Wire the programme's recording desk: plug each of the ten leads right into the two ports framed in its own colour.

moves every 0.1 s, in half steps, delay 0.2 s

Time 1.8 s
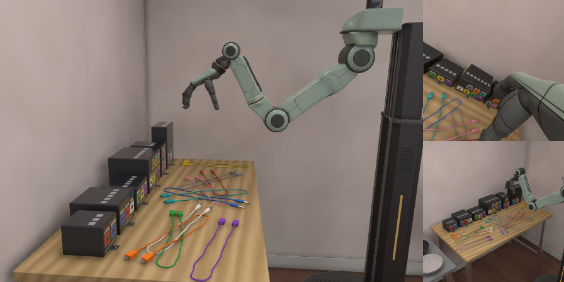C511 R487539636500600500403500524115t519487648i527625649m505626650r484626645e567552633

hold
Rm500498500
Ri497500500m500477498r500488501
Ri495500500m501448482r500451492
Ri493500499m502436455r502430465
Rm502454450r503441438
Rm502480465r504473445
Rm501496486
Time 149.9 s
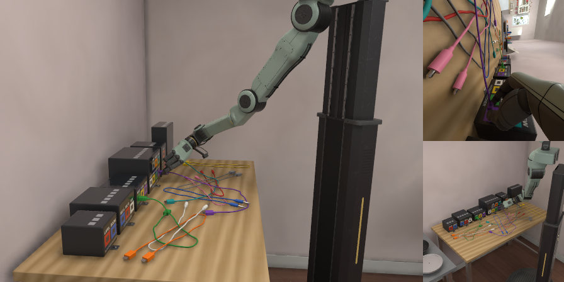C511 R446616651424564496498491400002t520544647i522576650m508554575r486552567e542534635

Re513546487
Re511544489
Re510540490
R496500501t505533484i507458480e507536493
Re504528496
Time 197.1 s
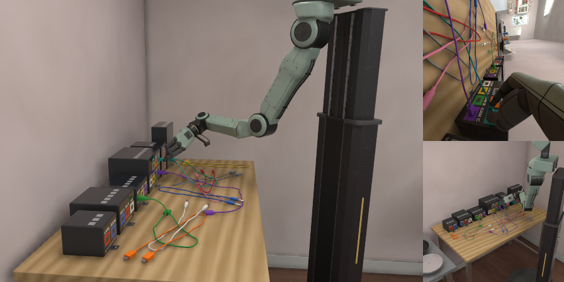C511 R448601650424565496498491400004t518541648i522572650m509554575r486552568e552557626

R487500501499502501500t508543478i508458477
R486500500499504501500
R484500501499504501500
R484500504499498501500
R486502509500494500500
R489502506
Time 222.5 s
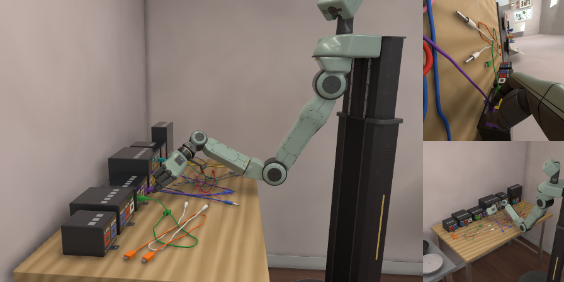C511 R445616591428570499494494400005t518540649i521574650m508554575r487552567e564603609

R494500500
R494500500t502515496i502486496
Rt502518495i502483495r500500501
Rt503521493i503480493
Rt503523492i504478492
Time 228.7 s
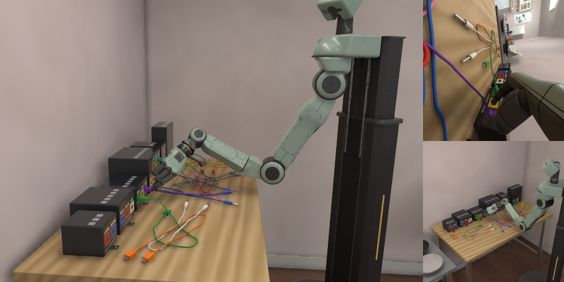C511 R446612592428570498496494400015t519533648i520580650m508552587r487549579e563602610

R521476448503544503500
R515484450501544504500
R514488452501542504500
R511490452501540501500
R508488452503540503500
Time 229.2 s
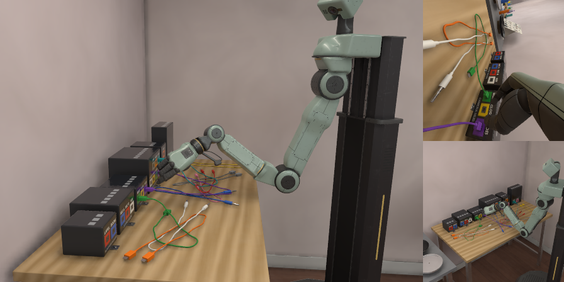C511 R454604580432568527459495409015t520532648i520580650m508552590r487548579e575608599

R506492455503540503500
R506496455503540503500
R506496455503542503500
R503498452504546501500
R501502448504550501500
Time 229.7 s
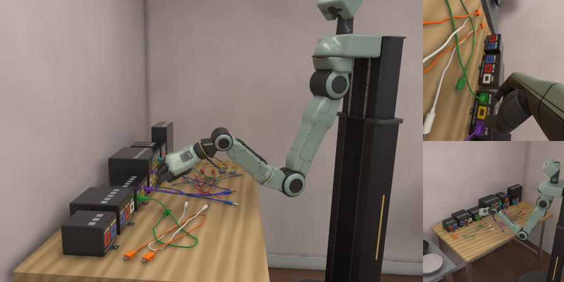C511 R457601567448566554425495434015t520532648i520580650m508552590r487548579e574607585

R498506448504550501500
R496508453503544500500
R493510459503542500500
R491514463503540500500
R491516466503534500500
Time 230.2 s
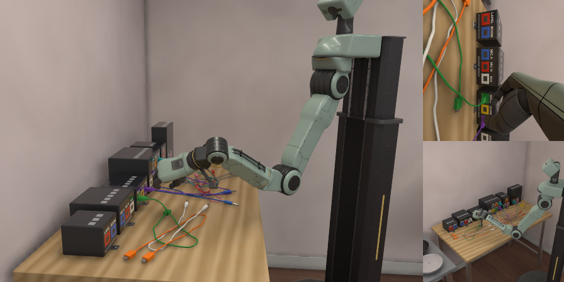C511 R458602554477564573404495474015t520532648i520580650m508552590r487548579e563596567

R493516470501530499500
R493516473501528499500
R494520475500526500500
R494526477500522500500
R496530484500518500500
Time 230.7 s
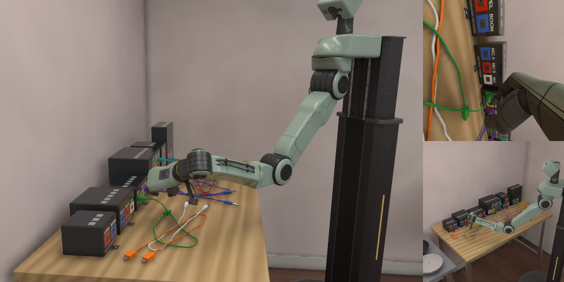C511 R458606547500562579400496503015t520532648i520580650m508552590r487548579e554584556

R499532493500510500500
R500528497
R500514500
hold
hold
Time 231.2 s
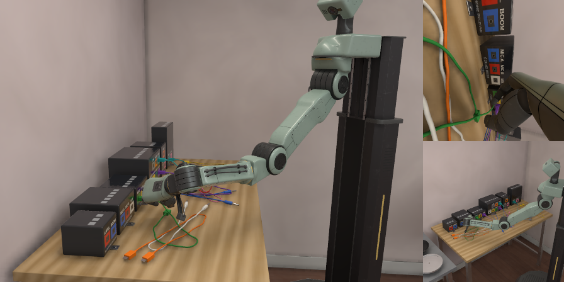C511 R457614543511561578402496517015t520532648i520580650m508552590r487548579e548574550

R497508500
R496518501
R493524501
R493528501
R496528501
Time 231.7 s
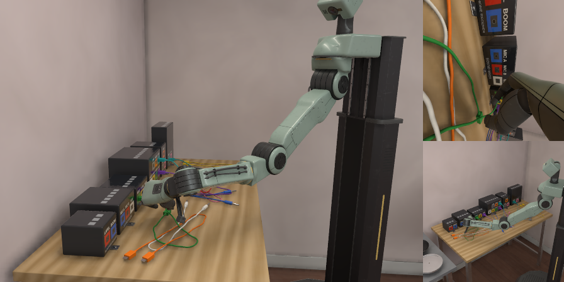C511 R457617543510561578401496516015t520532648i520580650m508552590r487548579e547573550

R499526501
R499518501
R499514501
R501508507500504500500
R506502514500506500500
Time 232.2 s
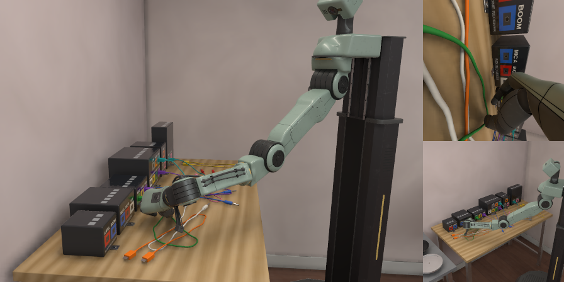C511 R456624543510561578401496516015t520532648i520580650m508552590r487548579e546571549

R506500517499508499500
R506500520500508500500
R506500520500508500500
R506502520500508500500t500500501
R506500520500506500500
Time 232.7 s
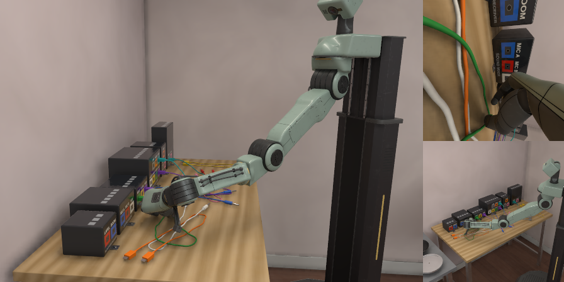C511 R457624547515561577403496523015t520532648i520580650m508552590r487548579e546572551

R507500518500504500500
R504502513
R501504504
hold
hold
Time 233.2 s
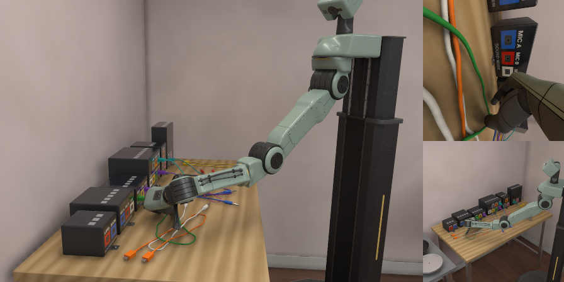C511 R459624552519562576404496527016t519532649i520580650m508552590r487548579e546574553

hold
R504502501t501505499i500498500
R506502503500498500500t501507499i500496500
R508502503t501506500
R508500503500498500500i500496500
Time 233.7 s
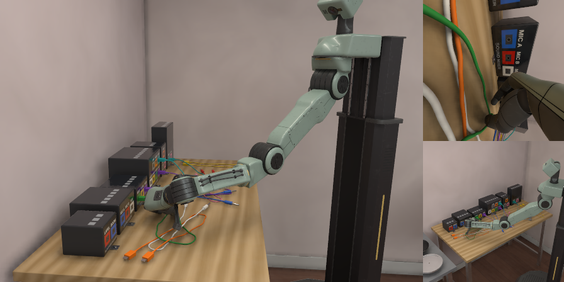C511 R459625552519562576404496527013t518534649i520579650m508552590r487548579e546575553

Rt501503500i500496500
Rt501504500i500496500
Rt501504500i500496500
Rt501504500i501495500
Rt501505500i501495500
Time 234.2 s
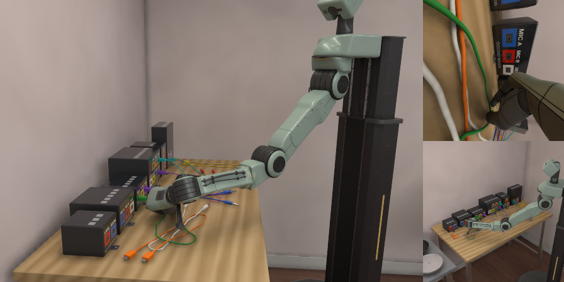C511 R460625552518562577403496525003t519541649i521574650m508552590r487548579e549578554

Ri501495500
R499500496500498500500t500504500i500494500
R497500489500494500500t500504500i501493500
R496500479500490500500t500504500i501493499
R493500473500488500500t500505500i501492499
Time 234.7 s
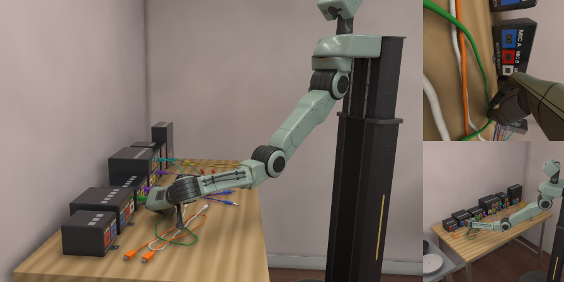C511 R460624551516562577403496523000t519547649i522567651m508553590r487548579e549578554

R490500467500486500500t500507499i501492498
R490500465500484500500t500506499i501494498
R489498463499484501500t500508498i501492498m500500499
R489500463499484501500t500509497i501492498m500499496r500500497
R490500465500486500500t500510497i501491498r500500496
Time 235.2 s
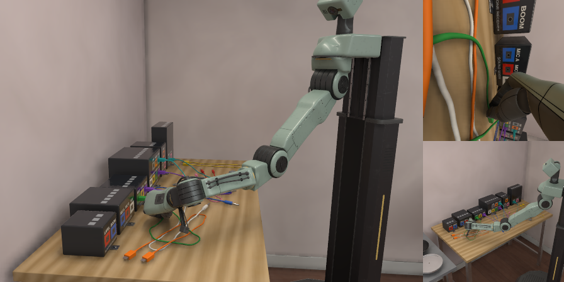C511 R457624543507561579401496512000t520547650i522565651m508553590r487548579e550577552

R491500469500486500500m500500496
R491502475500488500500m500500496r500500497
R496502482500492500500r500501497
R497500489497494500500i502489497m500500497
Ri502490497m500501498r500501498
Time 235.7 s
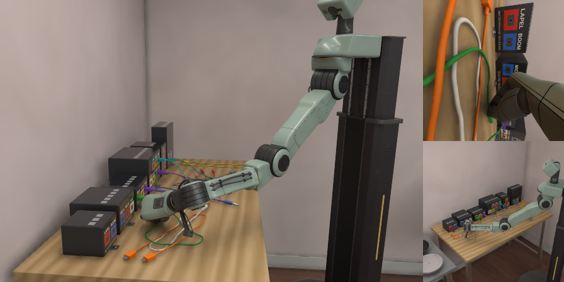C511 R454624535497561579400496499000t519549650i522566651m508552584r487549575e551575549

R499502501500500500500
hold
hold
Rt500509497i501493498
R500500500t500503498i500498499m500500502r500500502
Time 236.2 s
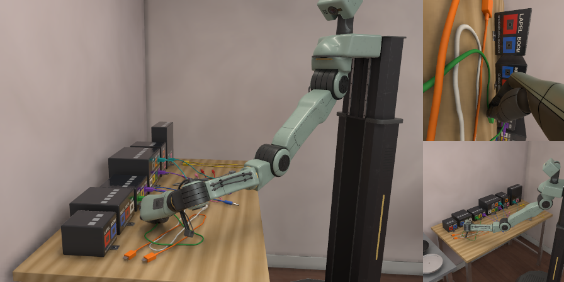C511 R454624534496562579400496498000t520548650i522564651m508553581r487550572e551575548

Rt500492499i499509500m500500506r500499505
Rt500485499i498517500m500500507r500499507
Rt500485499i497520500m500500506
Ri498513499
Ri499503499
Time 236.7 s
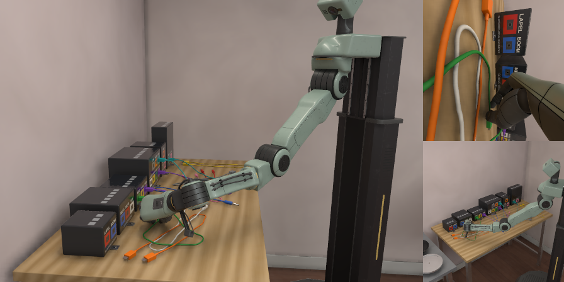C511 R454624534496562579400496498011t519536649i521578651m508553588r487549579e551575548

hold
Rt500500501
Ri500499500
hold
Rt501501500
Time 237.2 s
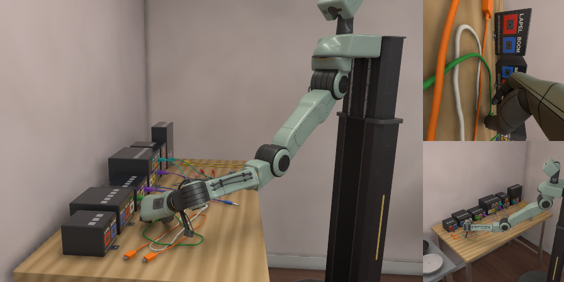C511 R454624534496562579400496498017t519531649i520581650m508553589r487549579e551575548

hold
hold
R501496501
R501484501t501500499e501488501
R500470500e500468500
R500456500e500460500
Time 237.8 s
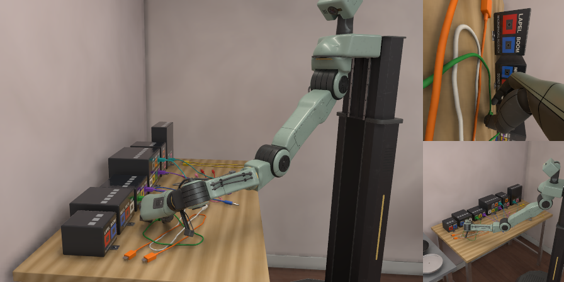C511 R454624534496562579400496498015t520532649i520581650m508553589r487549579e551576548

R500450500e501462501
R500454500e501462501
R500460500e500460500
R500462500t500500501e500460500
R500462500e500462500
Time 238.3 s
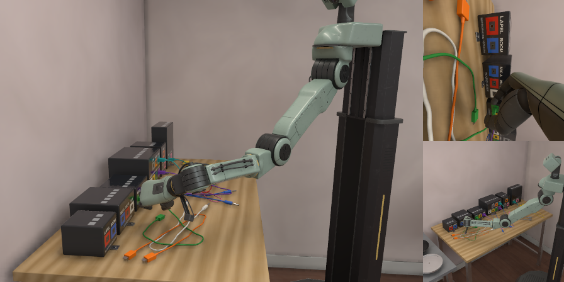C511 R454612534496562579400496497016t520532648i520580650m508553589r487549579e551566549

R500464500e500462500
R500462500e500462500
R500464500e500462500
R500468500e500462500
R500476500e500462500
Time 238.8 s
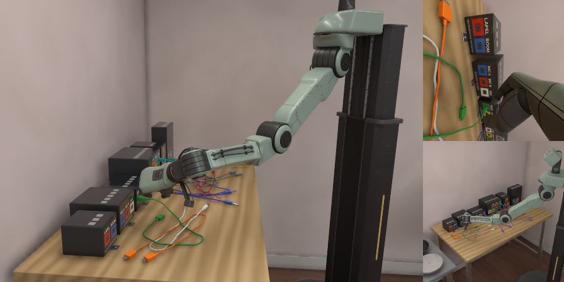C511 R454600534496562579400496498016t520532649i520580650m508553589r487549579e551553549

Re500478500
hold
hold
hold
hold
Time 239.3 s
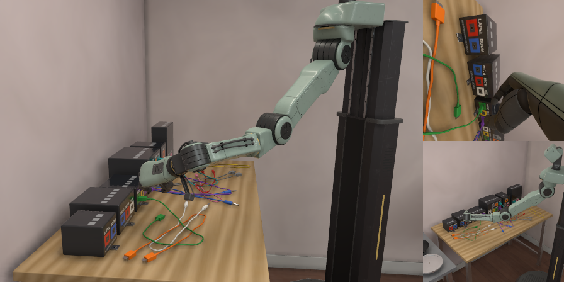C511 R454597534496562579400496498016t520532649i520580650m508553589r487549579e551548548

R500498503
R499500504
R499500504 B500500501
B500500502
B500500503
R500500503 B501500504
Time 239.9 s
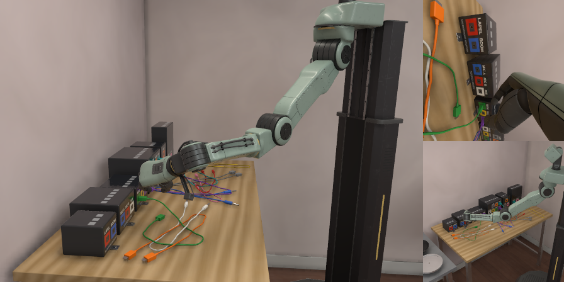C511 R454597534495562579400496497016t520532649i520580650m508553589r487549579e551549549

R500500506500502500500 B501500504
R497500508 B501500504
R496498510500502500500 B500500505
R497498511 B501500506
R499498513500502500500 B501500507
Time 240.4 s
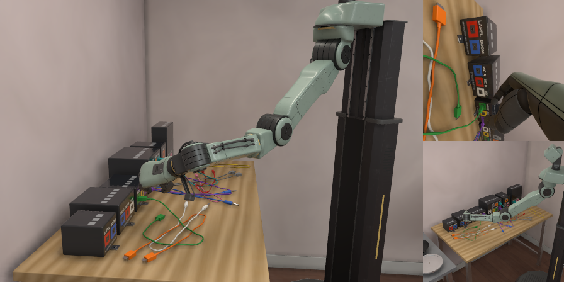C511 R454597533495562579400496497016t520532649i520580650m508553589r487549579e551549548

R497500514 B501500507
R494500517500502500500 B501500508
R493500518500504500500 B501500509
R494500520 B501500509
R493500521500504500500 B501500510
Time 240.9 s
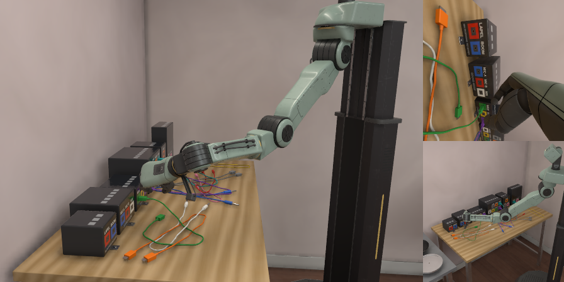C511 R455597532495562578400496496016t520532649i520580650m508553589r487549579e552550548

R493500524 B502500510
R493500524500504500500 B502500511
R492500525500504500500 B501500512
R490498527500504500500 B501500512
R492498531500504500500 B502500512
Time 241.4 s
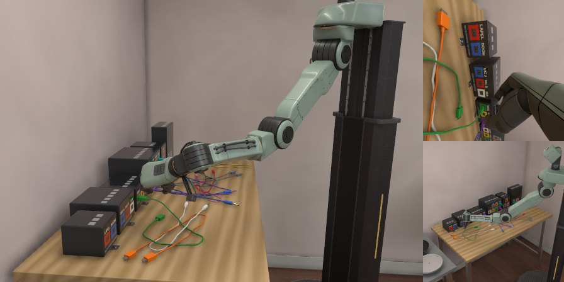C511 R455597531495562578400496496016t520532649i520580650m508553589r487549579e552551547

R490500533501504501500 B502500513
R489502531501506501500 B502500515
R490500533500506500500 B502500515
R489498534500506500500 B502500515
R489500537500506500500 B502500515
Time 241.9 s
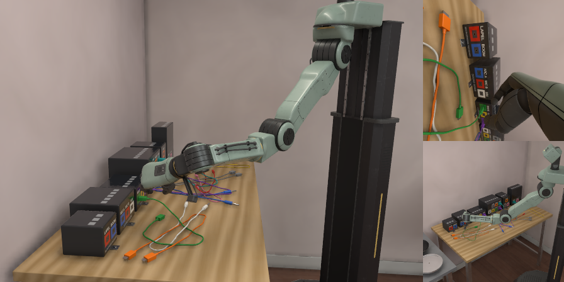C511 R456597530494562578400496495016t520532649i520580650m508553589r487549579e553553547

R489500540500506500500 B502500516
R489500540500506500500 B502500517
R486500540500506500500 B503500517
R486500540500506500500 B503500518
R486500542500506500500 B502500518
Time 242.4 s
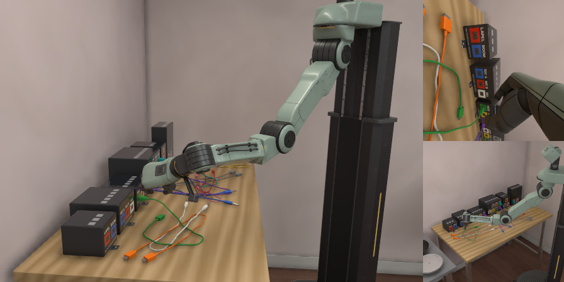C511 R456597529494562578400496495016t520532649i520580650m508553589r487549579e554555546

R486500545500506500500 B502500519
R486500548501508501500 B503500519
R485498547501508501500 B503500520
R483500545500508500500 B503500520
R485500550500508500500 B503500520
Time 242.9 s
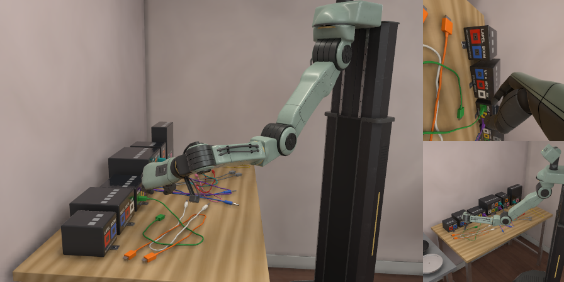C511 R456597528493562578400496494016t520532649i520580650m508553589r487549579e555557546

R485500552500508500500 B503500520
R482500552500508500500 B502500521
R483500551500508500500 B502500522
R483500551501508499500 B503500522
R483500554501508499500 B504500522
